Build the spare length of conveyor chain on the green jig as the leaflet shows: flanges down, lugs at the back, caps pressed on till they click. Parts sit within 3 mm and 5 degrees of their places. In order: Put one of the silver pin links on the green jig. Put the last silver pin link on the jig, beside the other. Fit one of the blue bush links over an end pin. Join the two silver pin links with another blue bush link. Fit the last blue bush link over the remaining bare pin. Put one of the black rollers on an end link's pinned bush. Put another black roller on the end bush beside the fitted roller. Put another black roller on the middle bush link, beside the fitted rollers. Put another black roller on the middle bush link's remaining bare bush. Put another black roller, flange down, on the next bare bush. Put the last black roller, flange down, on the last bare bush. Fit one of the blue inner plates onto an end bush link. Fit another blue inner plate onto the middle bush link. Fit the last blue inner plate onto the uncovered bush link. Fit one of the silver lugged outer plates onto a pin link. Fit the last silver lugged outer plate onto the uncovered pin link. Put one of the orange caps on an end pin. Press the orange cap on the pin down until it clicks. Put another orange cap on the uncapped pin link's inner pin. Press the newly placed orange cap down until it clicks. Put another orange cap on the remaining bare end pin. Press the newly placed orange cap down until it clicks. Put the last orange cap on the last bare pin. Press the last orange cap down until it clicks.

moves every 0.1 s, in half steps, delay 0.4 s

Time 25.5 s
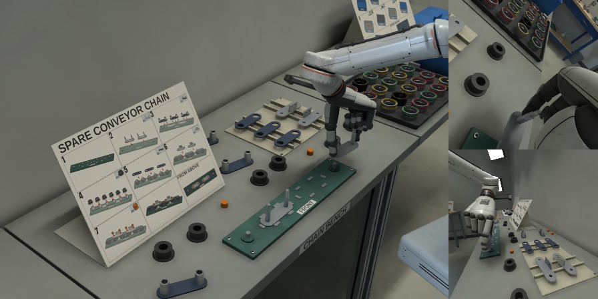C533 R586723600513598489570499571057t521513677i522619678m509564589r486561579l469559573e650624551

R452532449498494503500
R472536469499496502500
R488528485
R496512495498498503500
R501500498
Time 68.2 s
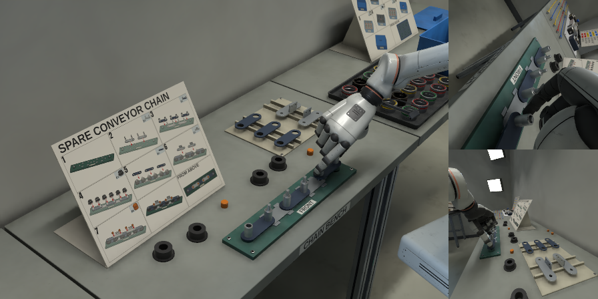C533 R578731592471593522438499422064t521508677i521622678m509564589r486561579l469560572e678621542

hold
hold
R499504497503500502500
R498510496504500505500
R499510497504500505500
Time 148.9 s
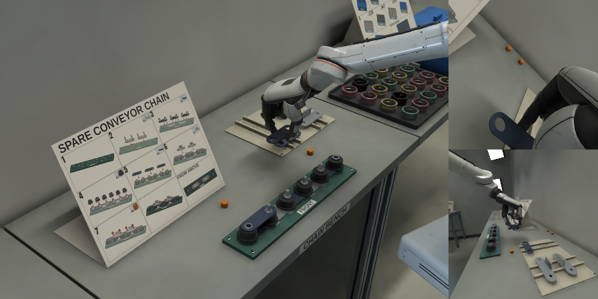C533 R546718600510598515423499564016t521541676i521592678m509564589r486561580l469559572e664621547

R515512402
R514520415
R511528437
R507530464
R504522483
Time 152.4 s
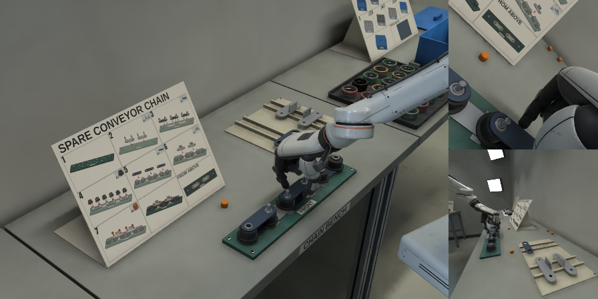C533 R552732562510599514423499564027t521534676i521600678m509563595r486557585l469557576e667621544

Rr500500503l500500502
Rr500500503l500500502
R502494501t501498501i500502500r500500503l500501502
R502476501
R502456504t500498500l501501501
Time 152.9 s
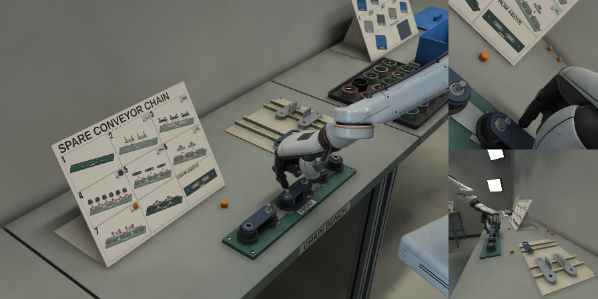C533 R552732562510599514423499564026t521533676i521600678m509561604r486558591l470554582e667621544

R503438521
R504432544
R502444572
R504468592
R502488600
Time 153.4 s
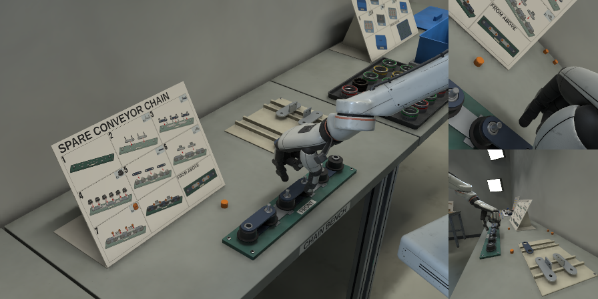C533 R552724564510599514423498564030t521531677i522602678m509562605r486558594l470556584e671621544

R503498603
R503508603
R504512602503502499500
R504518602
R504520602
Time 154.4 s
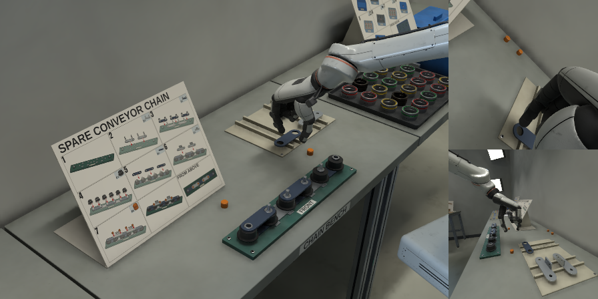C533 R553722619511599512423501564030t521531676i522602678m509562605r486558594l470556584e664622550

R503524545
R503514521
R501504506503502499500
R501498498
hold
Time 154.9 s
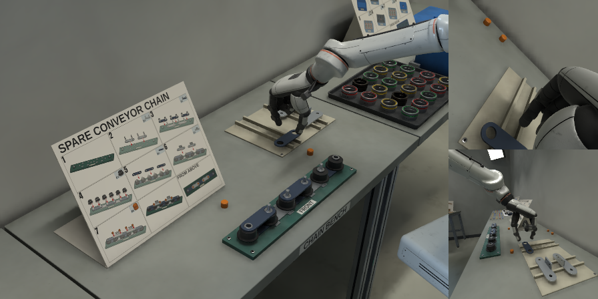C533 R553729636511599512423501564030t521531676i522602678m509562605r486558594l470556584e655624557

hold
hold
hold
R504498498
hold
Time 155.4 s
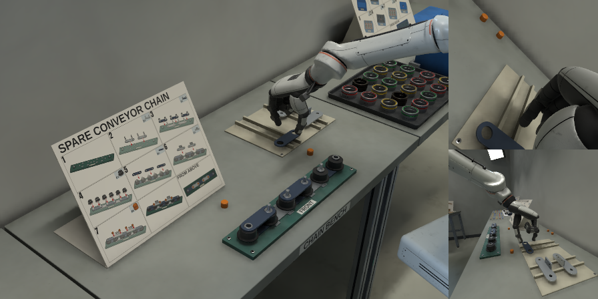C533 R553729636512598513424500565030t521531676i522602678m509562605r486558594l470556584e655624558

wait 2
R503510499499498502500
R504524501
R505534503500498500500
R504538501
R504532501
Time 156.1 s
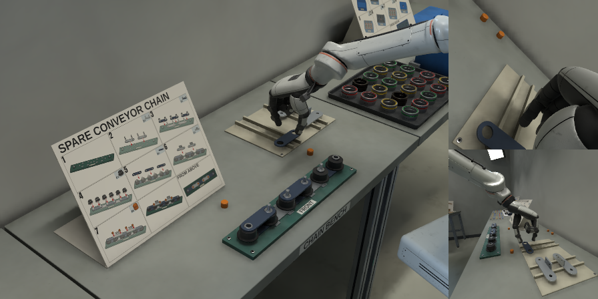C533 R553729636511598513424500564030t521531676i522602678m509562605r486558594l470556584e655624558

R502522501
R503510499
hold
hold
R503500499t500503500i500497500
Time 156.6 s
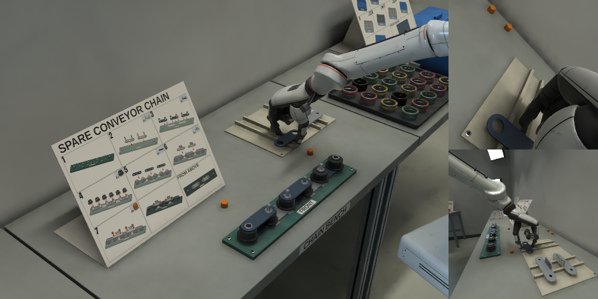C533 R554738637511599513423500564030t521531676i522602678m509562605r486558594l470556584e652625560

Rt500508500i500491500
Rt500512500i500487500
Rt500511500i500492500
Rt500498500
Rt501505498i501493498m499500499r500500499l500500499
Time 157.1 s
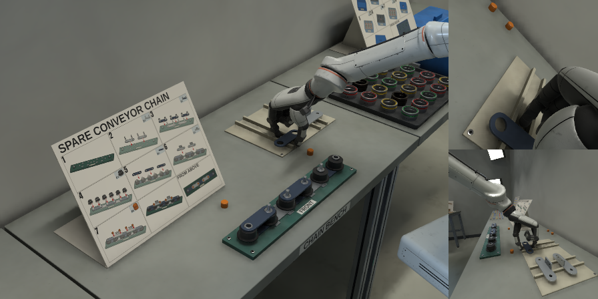C533 R554740637511599513423500563028t521532676i522601678m509561605r486558594l470556584e652625560

Rm500500497r500500497l500500498
Rt501510498i501492498m500500496r500500496l500500497
Rm500500496r500500496l500501497
Rt501511498i501492498m500500496r499501496l500501497
Rt501512498i501491498m500500496l500501497
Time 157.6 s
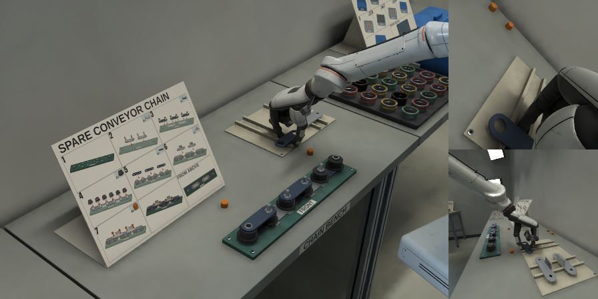C533 R554739637511599513423500564018t521537677i522591678m509562604r486558593l470556584e652625560

R502496501t501513498i501490498r500501497
R502478501t501514497i501489497m500500498l501500498
R504458498
R514442476t501514497i502486496m500501497r500501498l501501498
R525440452t501515496i502485496m500501496r499501497l500501498
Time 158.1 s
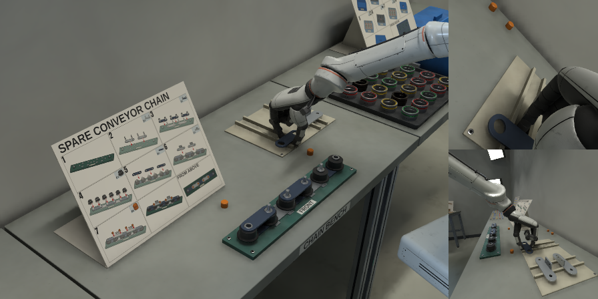C533 R554739637511599513423500564017t521537677i522590678m509562598r486558587l469557579e652625560

R537450434t501516496i502484495r499501497l500501498
R542460423t501517496i502483495m500500498
R544466416t501518496i503482495l501500499
R544470416t501519495i503481494m500500499r500501499
R547476416t501520495m500500499r500501498l500500499
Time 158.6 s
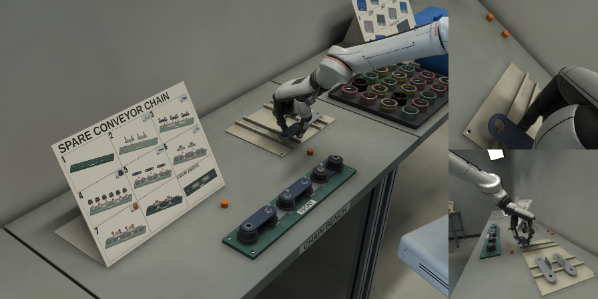C533 R557728630510598514423499563017t521539677i521590678m509563594r486559584l469558576e663622552

R547484416t502521494i503480493m500501498
R545494419t502522494i503479493l500501499
R539506427
R526522450t502523493i503478493m500500499r500501498l501501499
R513530473
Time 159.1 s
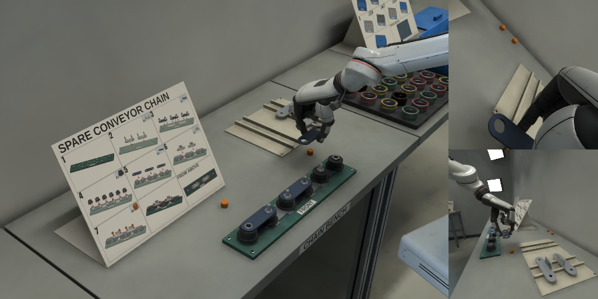C533 R569720607510598515423498563017t521539677i522590678m510563592r486560581l469558574e684621541

R505520489
R504506498
hold
hold
R503508499499500502500
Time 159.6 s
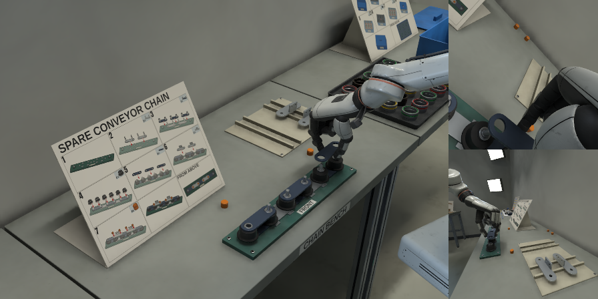C533 R576724593511598514423499564017t521539676i521590678m510564590r486561580l469560573e692623540

R504518498
R503522499
R503520499
R502516501
R502510501501502503500
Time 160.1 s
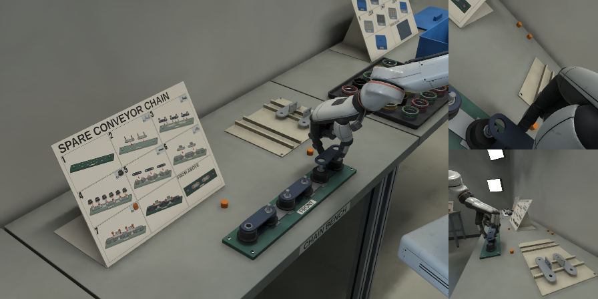C533 R577726593511599513423500564017t521539676i521590678m510564590r486561580l469560573e691623540

R502506501
R503506499
R502508501
R500508500
hold
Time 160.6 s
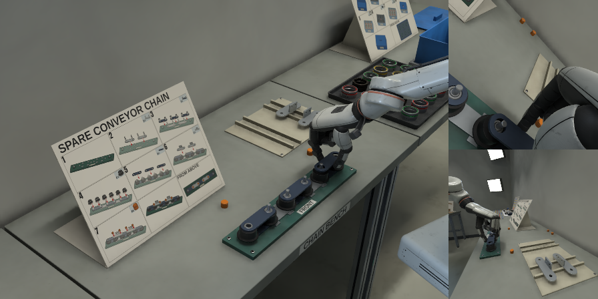C533 R577730593510599513423499564017t521539676i521590678m510564590r486561580l469560573e690622540

R503500499
hold
hold
Rt502517496i503483495m500500499
Rt501506499i501494499m500500499
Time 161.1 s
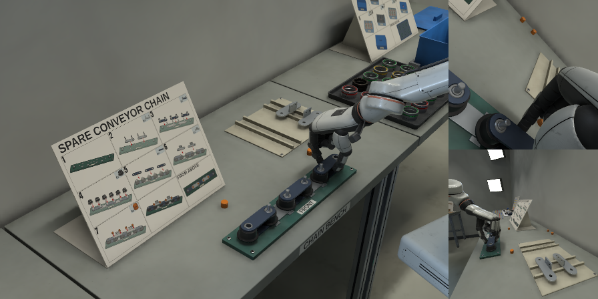C533 R577732593510599513423499564017t521539676i521590678m510564590r486561580l469560573e689622540

Rt500499500i500501500m500500501
Rt500499500i500501500m500500501
R502500501t500498500i500501500
Rt500498500i500502500
Rt500494500i500507500m500499502r500499502l500499502
Ri500507500m500499507r500500505l500500504
Rt500498500m499499508r500498505l501497507
Rm499500509r500495506l500499504
Rm500500503r500497506l501497505
Rm500500503r500498505l501498504
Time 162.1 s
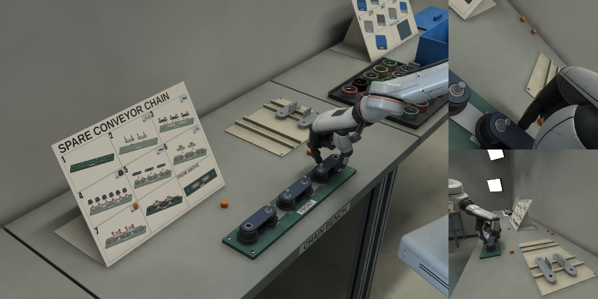C533 R577732593510599513423499564027t521532676i521599678m510563593r486560582l469559575e689622540

Rm500500503l501498504
Rr500500503l501500503
Rm500500503
R502496501t501498500i500501499m500500503r500501502
R502478501
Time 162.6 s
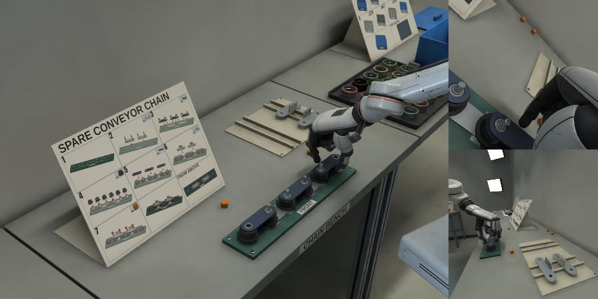C533 R577732593510599513423499564027t521533676i522601678m509562602r486556591l470555583e689622540

R500458507t500498500
R500452532i500501500
R500456560
R500466582
R498480593501500498500
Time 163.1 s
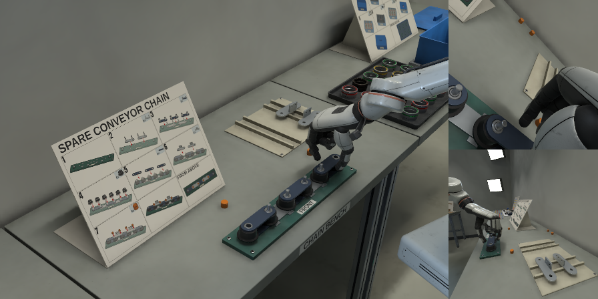C533 R577727593509599514423498564030t522531676i522602677m509562605r486557593l470555585e691622540

R497490597
R499496598
R500498601
R499502598503500499500
R497504597
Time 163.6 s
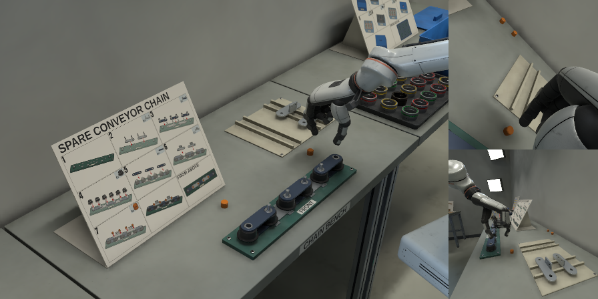C533 R576720615510599512423500564030t521531676i522602678m509562605r486557594l470555585e683621540

R498506600
R499508598
R499510595
R500512589
R500512579
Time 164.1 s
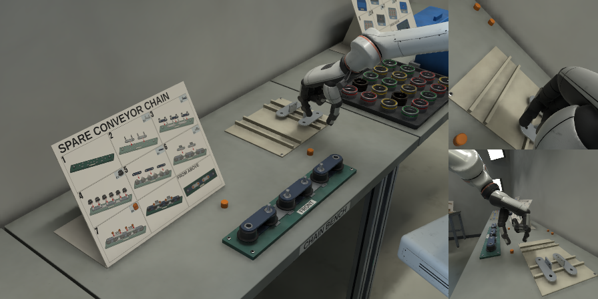C533 R575721642511599512423501564030t521531676i522602678m509562605r486557594l470555585e669621550

R499514562
R500516543
R501510520
hold
hold
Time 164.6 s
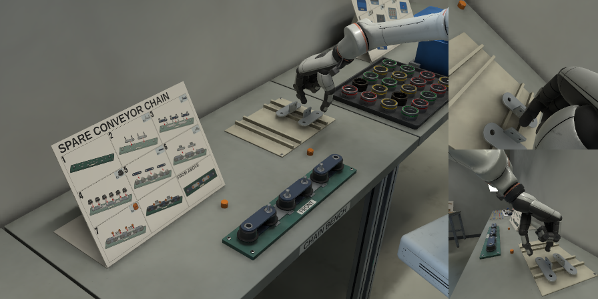C533 R575725665511599512423501564030t521531676i522602678m509562605r486557594l470555585e659625564

hold
R501516498
R504532498
R504544498500498500500
R503544499
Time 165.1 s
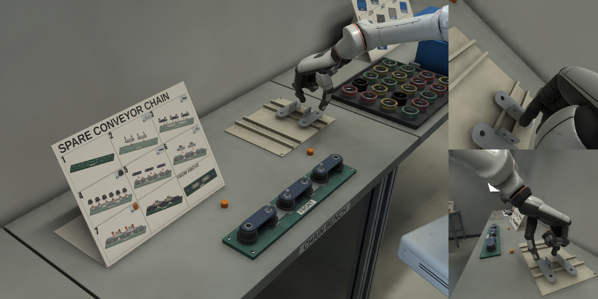C533 R575726668511599513423500564030t521531676i522602678m509562605r486557594l470555585e658625566

R501540498500500500500
R501530498
R501514498
hold
hold
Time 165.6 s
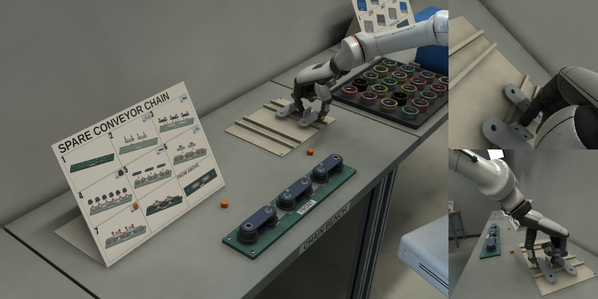C533 R575737668511599513423500563030t521531676i522602678m509562605r486557594l470555585e655627569

R503498499t500502500i499499500
Rt500508500i499494500
Rt500512500i500490500
Rt500511500i500489500
Rt500499500i500499500
Rt501505498i501494498m500500498r500501498l500500498
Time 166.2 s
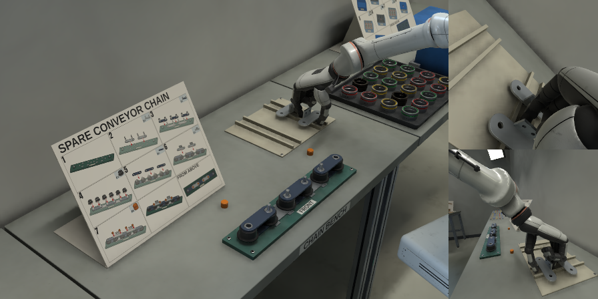C533 R575739668511599513423500563027t521534676i521601678m509562605r486557594l470555585e655627570

Rt502515495i503485495m500499495r500500496l500500496
Rt502522494i503480494r500500496l501500496
Rm500500495r500500496l501501496
Rt501522494i502479494m500500495r500500496l501501496
Rr500501496
Rt502522494m500500496r500501496l500501497
